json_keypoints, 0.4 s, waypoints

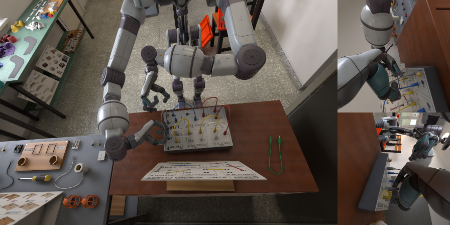R 750 -131 91, 14 86 -49, -95 25 16, 0, tips 22 43 133, 28 67 135, 9 56 79. L 626 -155 156, 66 55 -51, -64 77 0, 28, tips 24 -24 133, 25 -91 135, 9 -54 93. Base. Camera 1030 -27 799, -49 -12 -86, 3 99 -16
{"right": {"points": [733.3, -234.1, 149.9, 759.7, -133.4, 89.3, 740.6, -128.4, 92.6], "thumb": [21.6, 42.5, 133.2], "index": [27.7, 66.9, 135.0], "middle": [8.6, 56.1, 78.6]}, "left": {"points": [546.8, -221.3, 217.0, 610.5, -136.9, 155.5, 641.3, -173.6, 155.6], "thumb": [24.0, -24.5, 133.3], "index": [24.6, -91.3, 135.0], "middle": [8.9, -54.3, 92.6]}, "base": [0.0, 0.0, 0.000]}

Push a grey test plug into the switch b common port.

{"right": {"points": [734.6, -237.4, 143.5, 761.0, -136.7, 82.9, 741.9, -131.8, 86.2], "thumb": [26.5, 59.3, 124.3], "index": [30.5, 52.6, 126.8], "middle": [8.7, 56.2, 78.6]}, "left": {"points": [547.1, -221.0, 217.2, 610.6, -136.6, 155.4, 641.5, -173.4, 155.6], "thumb": [24.0, -24.3, 134.2], "index": [24.8, -91.0, 134.9], "middle": [8.9, -54.3, 92.7]}}
